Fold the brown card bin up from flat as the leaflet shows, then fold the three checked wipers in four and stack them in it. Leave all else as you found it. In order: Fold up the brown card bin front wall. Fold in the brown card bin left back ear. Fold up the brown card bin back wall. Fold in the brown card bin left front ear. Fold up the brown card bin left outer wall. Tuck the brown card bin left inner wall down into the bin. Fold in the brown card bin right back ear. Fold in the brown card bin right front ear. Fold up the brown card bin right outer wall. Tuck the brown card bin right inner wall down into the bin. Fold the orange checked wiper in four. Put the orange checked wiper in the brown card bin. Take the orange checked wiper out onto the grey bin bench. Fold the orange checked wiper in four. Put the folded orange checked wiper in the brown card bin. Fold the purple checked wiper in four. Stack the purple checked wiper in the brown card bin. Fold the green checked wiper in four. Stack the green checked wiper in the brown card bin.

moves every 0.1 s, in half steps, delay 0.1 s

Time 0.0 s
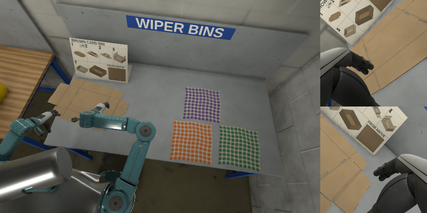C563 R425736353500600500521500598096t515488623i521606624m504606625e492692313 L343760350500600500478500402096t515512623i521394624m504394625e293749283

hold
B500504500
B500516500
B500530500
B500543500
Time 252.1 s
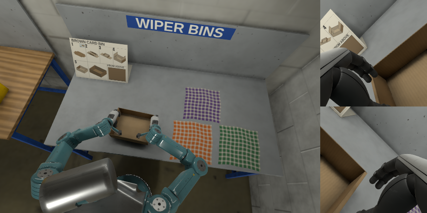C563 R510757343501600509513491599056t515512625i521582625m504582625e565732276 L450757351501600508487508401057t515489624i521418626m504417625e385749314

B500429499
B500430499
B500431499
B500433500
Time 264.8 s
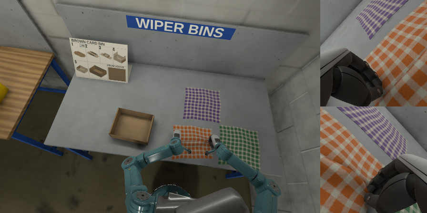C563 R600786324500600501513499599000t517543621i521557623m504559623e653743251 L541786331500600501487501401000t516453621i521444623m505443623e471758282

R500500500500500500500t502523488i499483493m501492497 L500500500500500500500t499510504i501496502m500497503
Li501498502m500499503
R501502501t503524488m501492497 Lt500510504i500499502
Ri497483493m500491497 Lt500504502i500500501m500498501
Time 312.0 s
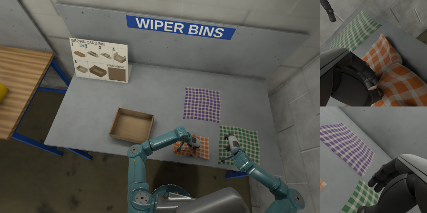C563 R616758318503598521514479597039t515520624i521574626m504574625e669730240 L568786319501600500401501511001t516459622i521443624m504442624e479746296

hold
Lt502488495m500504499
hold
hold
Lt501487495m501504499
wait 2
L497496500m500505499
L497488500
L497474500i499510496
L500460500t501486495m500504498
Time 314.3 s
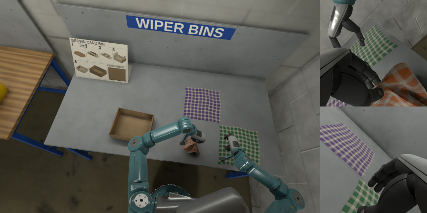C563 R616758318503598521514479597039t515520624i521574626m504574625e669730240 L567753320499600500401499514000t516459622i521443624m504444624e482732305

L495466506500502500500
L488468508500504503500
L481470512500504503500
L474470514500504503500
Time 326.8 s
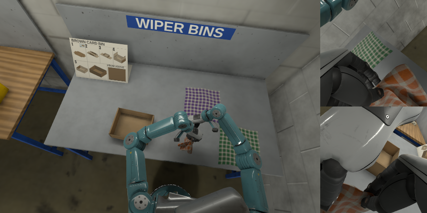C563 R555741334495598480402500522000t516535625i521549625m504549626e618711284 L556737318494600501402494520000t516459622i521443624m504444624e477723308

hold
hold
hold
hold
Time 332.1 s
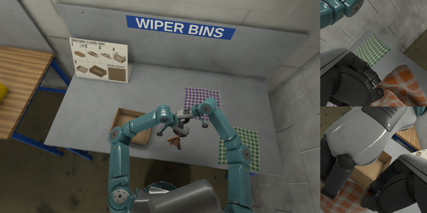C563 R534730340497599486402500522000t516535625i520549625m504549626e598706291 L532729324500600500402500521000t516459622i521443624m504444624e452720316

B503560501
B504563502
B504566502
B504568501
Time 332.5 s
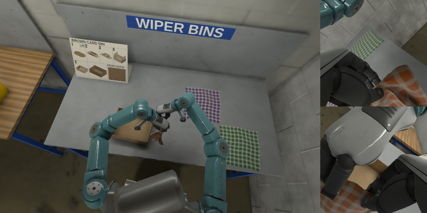C563 R506730348497599486402500521000t516535625i520549625m504549626e571706299 L504729332500600500402500520000t516459622i521443624m504444624e424720324

B504569501
B503569502
B503568502
B504567501
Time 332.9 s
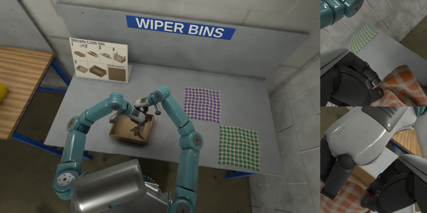C563 R475730357497599486402500521000t516535625i520549625m504549626e540706307 L473729340500600500402500520000t516459622i521443624m504444624e393720332

B504565501
B503562501
B503558502
B503554502
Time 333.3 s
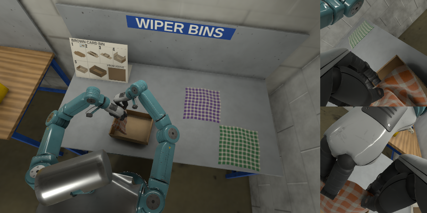C563 R448730364498599486402500520000t516535625i520549625m504549626e513706315 L445729348500600500402500520000t516459622i521443624m504444624e366721339

B503549501
B502543500
B502537501
B502531501
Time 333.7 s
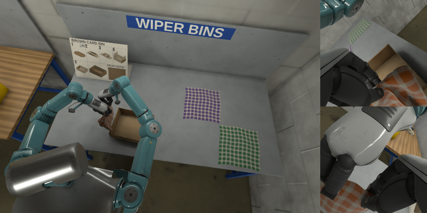C563 R428730369498599486402500520000t516535625i520549625m504549626e493706321 L426729353500600500402500519000t516459622i521443624m504444624e346721344

B501524500
B501516500
B501508500
hold
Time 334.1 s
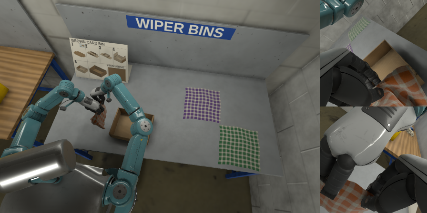C563 R420730372498599486402501520000t516535625i520549625m504549626e486706323 L418729355500600500402500519000t516459622i521443624m504444624e339721346

hold
hold
hold
hold
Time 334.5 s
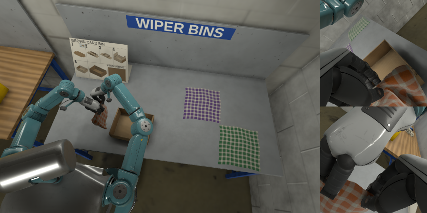C563 R421730372498599486402500520000t516535625i520549625m504549626e486706323 L419729355500600500402500519000t516459622i521443624m504444624e339721346

hold
hold
hold
hold
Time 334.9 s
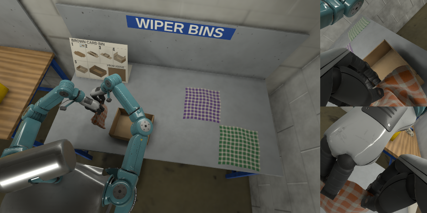C563 R421730372498599486402500520000t516535625i520549625m504549626e486706323 L419729355500600500402500519000t516459622i521443624m504444624e339720346

hold
hold
hold
hold
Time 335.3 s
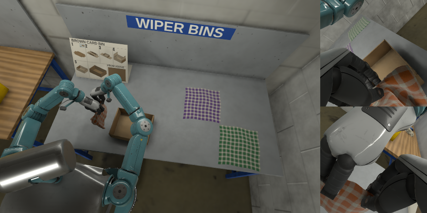C563 R421730372498599486402500520000t516535625i520549625m504549626e486706323 L419729355500600500402500519000t516459622i521443624m504444624e339720346

hold
hold
hold
hold
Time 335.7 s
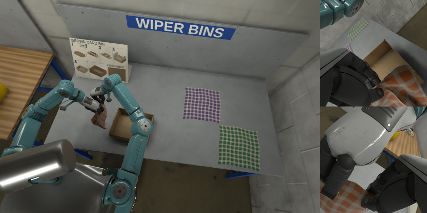C563 R421730372498599486402500520000t516535625i520549625m504549626e486706323 L419729355500600500402500519000t516459622i521443624m504444624e339720346

hold
hold
hold
hold
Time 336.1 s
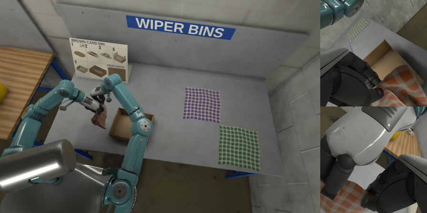C563 R421730372498599486402500520000t516535625i520549625m504549626e486706323 L419729355500600500402500519000t516459622i521443624m504444624e339720346

R501508501 L501508501
R503516503 L503516503
R507524504 L506526505
R512530505503502500500 L509530505500502500500
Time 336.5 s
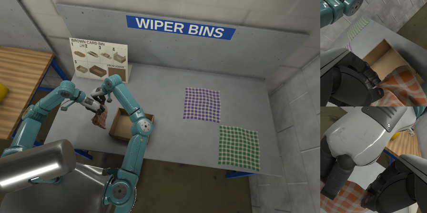C563 R422733372498599486402500520000t516535625i520549625m504549626e486708323 L419733356500600500402500519000t516459622i521443624m504444624e339722345

R514532505 L513532504
R516530503 L516530503500502500500
R516528501 L516528503
R516524501 L516524501500502500500
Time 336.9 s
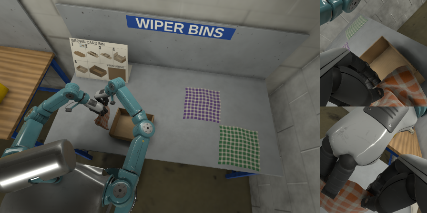C563 R425739373498599487402500521000t516535625i520549625m504549626e489712321 L422739356500600500402500521000t516459622i521443624m504444624e341725345

R517522499500502500500 L517520499
R518518498503502500500 L517518499
R522514496 L520516496
R524512495500500503500 L524512495501500501500
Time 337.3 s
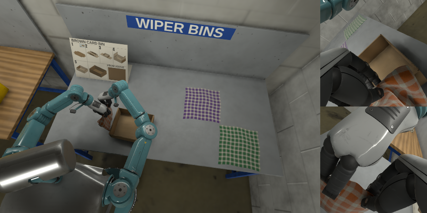C563 R429743372497599489402500522000t516535625i520549625m504549626e493715319 L426743356500600500402500521000t516459622i521443624m504444624e343727344

R527510494 L527510494
R529510494 L531508493500500503500
R531510493 L531508493500500503500
R532508491500500503500 L532508491
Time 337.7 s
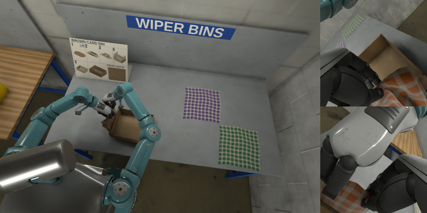C563 R435746371496599488402499522000t516535625i520549625m504549626e498718317 L432745355498600500402498521000t516459622i521443624m504444624e349727345

R532508491 L531510493501500501500
R532510494500500503500 L531510493
R529510494 L531510493501500501500
R529512494 L529512494500500503500
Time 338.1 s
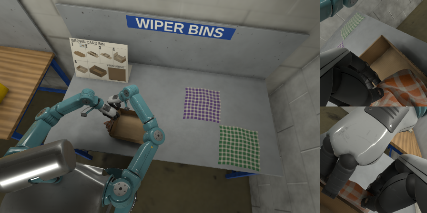C563 R442748370494599489402496522000t516535625i520549625m504549626e503720314 L439747353497600501402497521000t516459622i521443624m504444624e355727345

R528514493501500501500 L528514493
R528516493500500503500e523506483 L527514494
R527516494500500503500 L527516494501500501500
R527516494 L527516494
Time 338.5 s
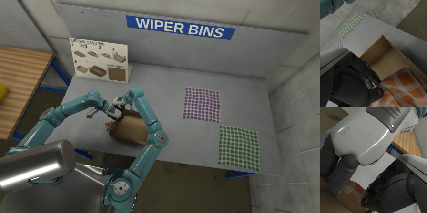C563 R448751368492599489403495522000t516535625i520549625m504549626e508722310 L445751352495600501402495522000t516459622i521443624m504444624e360727344

R527516494 L527516494500500503500
R525516496500500503500 L527518494500500503500
R525518496 L524518495
R524520495500500503500 L524518495501500501500
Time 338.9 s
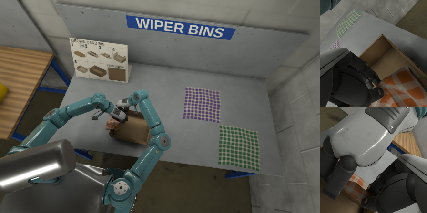C563 R453755367491599489403493522000t516535625i520549625m504549626e511724307 L451754351494600501403493522000t516459622i521443624m504444624e365728343

R521520495 L522520496
R521522495501500501500 L521522495500500503500
R521524495501500501500 L520524496500500503500
R521524495500500503500 L521524495501500501500
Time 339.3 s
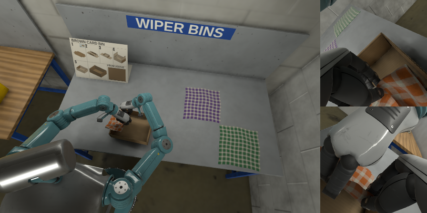C563 R458759366490599490403492522000t516535625i520549625m504549626e513726304 L455759350492600502403492522000t516459622i521443624m504444624e370729341

R520524496500500503500 L520524496501500501500
R520524496 L520524496500500503500
R520526496500500503500 L520524496e515492498
R520526496 L519524493501500501500e510484504
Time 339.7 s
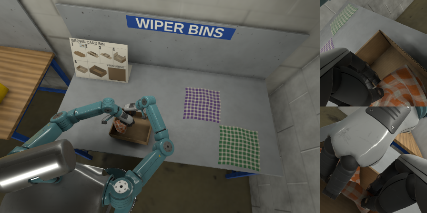C563 R462765365487599490403490521000t516535625i520549625m504549626e515729301 L459765349490599502403490522000t516459622i521443624m504444624e374729340

R520524496501500501500 L518524495501500501500t502485494e513482504
R518524495501500501500 L517526496500500503500e514484502
R520524496500500503500 L518524498e517484502
R520526496500500503500 L520524496501500501500e520484499
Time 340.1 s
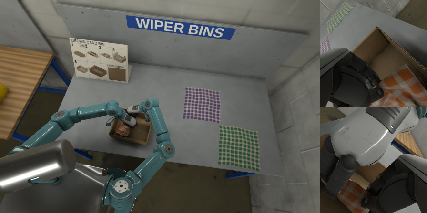C563 R466770364486599491403488521000t516535625i520549625m504549626e516731299 L463770348488599502403488522000t516459622i521443624m504444624e377725340

R520526496500500503500 L520524496501500501500e521484498
R518524495 L518524495500500503500e522486496
R520524496 L520524496e522486496
R520524496 L520524496e522488493
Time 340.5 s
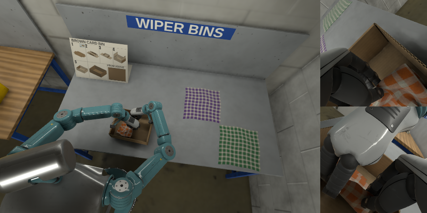C563 R470776363484598491403487521000t516535625i520549625m504549626e517733297 L468775347486599503403486522000t516459622i521443624m504444624e382722340

R521522495 L521522495e522496490
R521522495 L521522495
R522522496 L522522496
R522520496 L521520495
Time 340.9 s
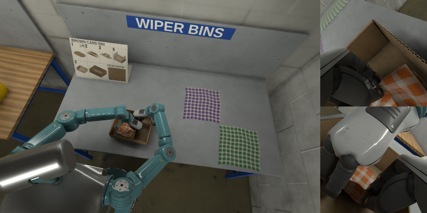C563 R475780362484598491403487521000t516535625i520549625m504549626e518735295 L472780346486599503403486522000t516459622i521443624m504444624e387722337

R518516495 L518516495
R511512497 L514512496
R506506500
hold
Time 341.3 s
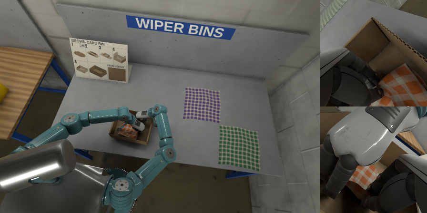C563 R478783361484598491403487521000t516535625i520549625m504549626e518735294 L475783345486599503403486522000t516459622i521443624m504444624e390723334

R500500500 L500500500i499512496
hold
R500500500501500501500
Rt501517495i500492497m500496498
Rt500509497i500501499m500502498
Rt500504499i501509501m500506499 Lt501486494
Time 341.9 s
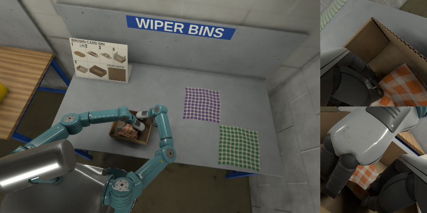C563 R478783362484598491403486521000t516535625i521549625m504549626e518735294 L475783345486599503403486522000t516459623i521444625m504444624e390723334

Rt499503499i500511502m501507500 Lt501486495i499511496
Rt500503499i501512501m501506500
Rt500503499i500511500m500503500
Rt500501500i500505500
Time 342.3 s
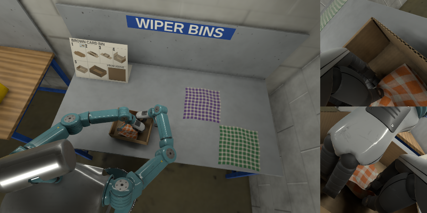C563 R478783362484598491403486521004t515538624i521557627m505556625e518735294 L475783345486599503403486522001t515459623i520443625m504444624e390723334

Rt500498500i500500498m500502500 Lt501487495i500510496m500505499
Rt500497500i500497499 Lt501491497i500508497m500503499
Rt500496500i500498499m500502500 Lt500501500i500501499m500499500
Rt500496500i500502500m500503500 Lt500508501i500496500m500495500
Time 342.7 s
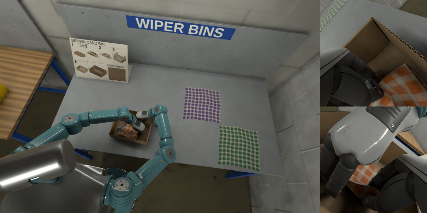C563 R478783362484598491403486521007t515536624i521559625m504558625e518735294 L475783345486599503403486522001t516459623i521443625m504444625e390723334

L500498500t500509501i500495500
R500498500t500498500 Lt499509501i501495501m501496501
Rt500497500i500502500m500503500 Lm500497501
Rt500497500i500503500m500503500 L500498500t500503500i500497500m500497500
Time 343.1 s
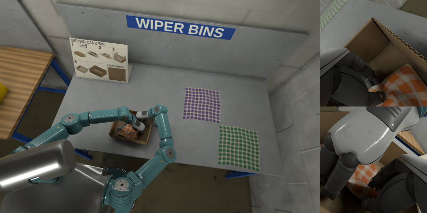C563 R478783362484598491403486521013t515533624i521561625m504561625e518735294 L475782345486599503403486522015t515468624i521438625m504439625e390723334

R500496500 L500492500t500502500m500497500
R503478500t500496500i500504500m500504500 L503470500t500504500i500496500m500496500
R503456500m500503500 L503446500t500503500
R501436499498500496500t500495500i500504500m500504500e516470503 L500426500498500496500t500504500i500496500m500496500e486458522
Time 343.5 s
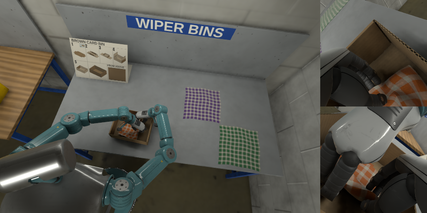C563 R478780362484598491403486521020t515529624i521564625m504565625e519734294 L475778345487599503403486522022t515472624i521435625m504435625e390720335

R500426500498500493500t500498500e515462508 L494416500498500493500m500498500e475448528
R497422503498500493500t501496500i500504500m500504500e511462512 L490422502498498490500t500504500i500496500m500497500e469456526
R499426504498502493500i500502500m500502500 L486436504498494490500e463466526
R502444507501512496500i500503500m500503500 L469458510498482490500m500497500e445474531
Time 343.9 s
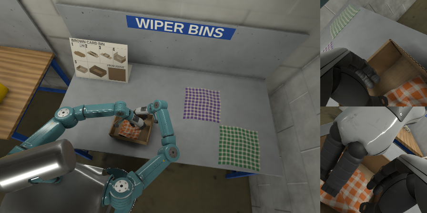C563 R478764362488599491403491522028t515526624i521568625m504569625e522726296 L474761345492600502402492520029t515475624i521431625m504431625e383711341

R508462510501522499500t500498500 L448474515500472492500t500502500i500498500
R514474515503528500500 L429480522500470492500i500499500
R519480520504532501500t500498500i500502500m500502500 L415484528498470490500i500499500m500499500
R521486522506532503500i500501500 L408488533498468490500
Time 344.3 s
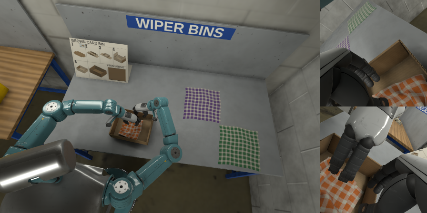C563 R480756365489599494408492538032t515523624i521571625m504571625e525724293 L462755349499600501400499501033t515477624i521429625m504429625e364708348

R520490523506532503500i500501500 L410492532500468492500t501501500i500499500m500499500
R514494521506532500500t500499500 L422496529500468494500
R508498518504532498500 L436500529500468494500e432496498
R504500517504532501500 L445500528501466496500
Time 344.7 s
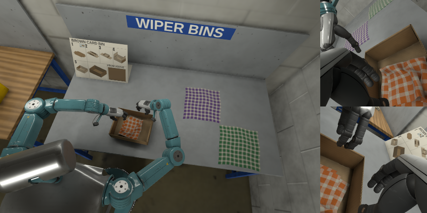C563 R484754369488599501420489559035t515522624i521572625m504572625e528724290 L444754356505600502403505477035t515478624i521428625m504428625e344708349

R501500517504532501500 L448500528503466497500
R498500517504532498500 L449500530504466498500
R497500516504532498500t500499500 L452500532504466498500
R497502516503532500500 L454500534503466497500
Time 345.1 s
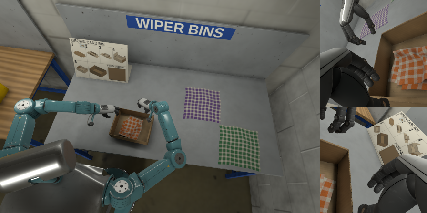C563 R484754373489599507436488576035t515522624i521572625m504572625e529724287 L433754363507600506412509453035t515478624i521428625m504428626e334709347

R494502516503532500500 L455502535503466497500
R491502516503534500500 L457504536503466497500
R488502516504534498500 L461502537504466498500
R487502518504532498500e495500509 L462502539506466497500
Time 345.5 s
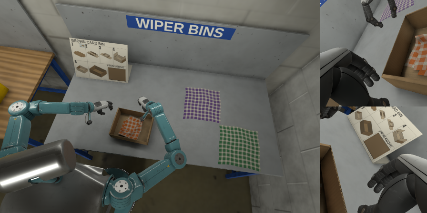C563 R483754377491599512457486589036t515521624i521572625m504572625e529725287 L423754371508599510427512432035t515478624i521428625m504428626e328711346

R485502516503532500500i500501500m500501500 L465502539504466496500t500501500i500499500m500499500
R482502516503532500500 L468504541503466497500
R481504515503532500500 L470504543504466498500e499500499
R478506515504532498500 L474504544504466498500
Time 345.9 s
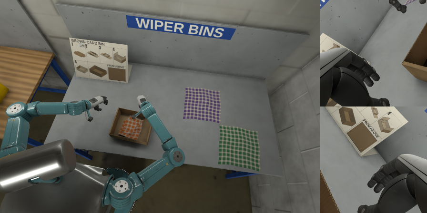C563 R479754381495599516479484596036t515521624i521573625m504573625e526726291 L416755380507599514448516416036t515479624i521427625m504427626e326712345

R475506515504534498500 L477504544504466498500
R472506516506534500500 L481506545503466497500
R471504514506532500500 L485506543504468496500
R475504510503524500500 L490506534504474498500
